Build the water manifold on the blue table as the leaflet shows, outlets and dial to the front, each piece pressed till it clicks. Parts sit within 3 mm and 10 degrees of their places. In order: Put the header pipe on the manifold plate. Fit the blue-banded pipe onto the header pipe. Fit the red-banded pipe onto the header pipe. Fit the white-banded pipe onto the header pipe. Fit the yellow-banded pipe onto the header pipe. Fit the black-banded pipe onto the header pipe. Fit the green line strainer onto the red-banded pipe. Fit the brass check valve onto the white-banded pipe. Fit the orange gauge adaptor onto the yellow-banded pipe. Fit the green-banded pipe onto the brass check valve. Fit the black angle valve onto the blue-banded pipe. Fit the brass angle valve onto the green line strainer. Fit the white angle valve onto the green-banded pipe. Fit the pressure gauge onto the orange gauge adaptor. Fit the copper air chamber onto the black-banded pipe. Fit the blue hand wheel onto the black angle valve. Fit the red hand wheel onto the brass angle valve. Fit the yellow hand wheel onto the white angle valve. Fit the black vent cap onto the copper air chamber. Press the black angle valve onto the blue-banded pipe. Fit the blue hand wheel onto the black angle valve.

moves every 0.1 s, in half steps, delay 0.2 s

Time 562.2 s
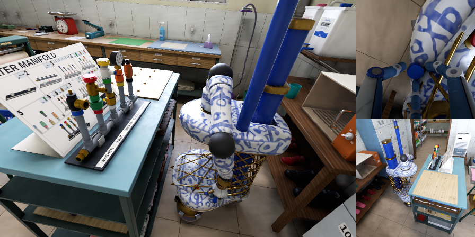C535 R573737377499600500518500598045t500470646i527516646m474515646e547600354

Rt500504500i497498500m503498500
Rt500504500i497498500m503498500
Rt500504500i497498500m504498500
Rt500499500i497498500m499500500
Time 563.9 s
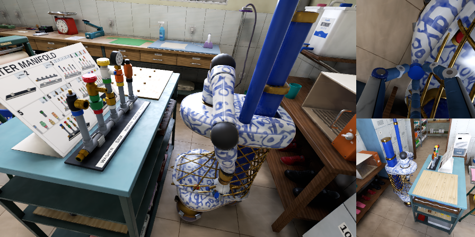C535 R573724377500600500518500598032t500477646i522512646m479512646e547589354

R499458502e500458500
R499458502e500460500
R500458500e500460500
R500462500e500462500
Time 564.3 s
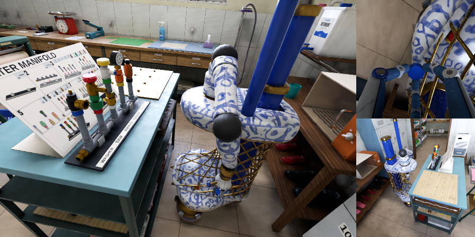C535 R573715377500600500518500598032t500477646i522512646m479512646e547580354

R500462500e500462500
R502462501e500462500
R500462500e500462500
R500464500e502464501
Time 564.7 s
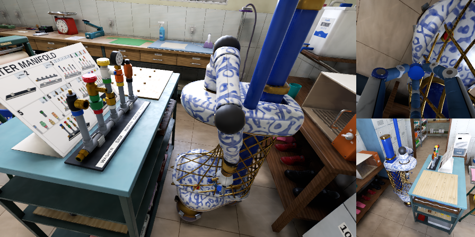C535 R573706377500600500518500598032t500477646i522512646m479512646e547571354

R500466500e501464503
R500472500e504470506
R500484500e503482503
hold
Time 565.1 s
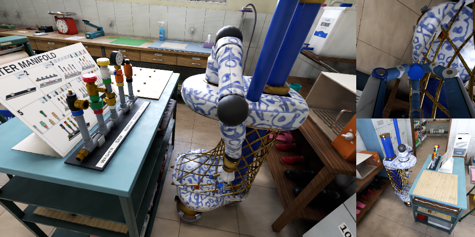C535 R573698377500600500518500598032t500477646i522512646m479512646e547563354

hold
hold
hold
R490486486
R477474468
